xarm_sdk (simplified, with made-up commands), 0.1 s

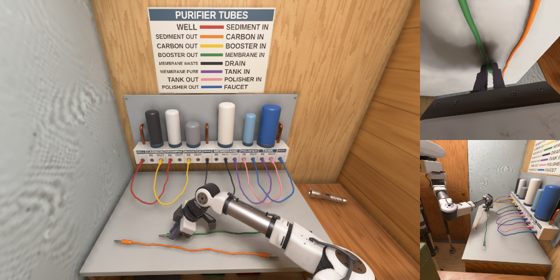R 667 135 16, -4 58 -82, -100 -7 0, 12. Base. Head 0 28. Camera 260 0 618, 88 0 -47, 0 -100 0
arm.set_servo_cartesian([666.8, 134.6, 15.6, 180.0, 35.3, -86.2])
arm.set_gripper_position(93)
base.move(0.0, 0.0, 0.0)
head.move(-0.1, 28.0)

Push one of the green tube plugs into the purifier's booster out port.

arm.set_servo_cartesian([667.6, 135.0, 12.6, 180.1, 35.1, -86.1])
arm.set_gripper_position(4)
base.move(0.2, 0.1, 0.0)
head.move(0.1, 28.1)
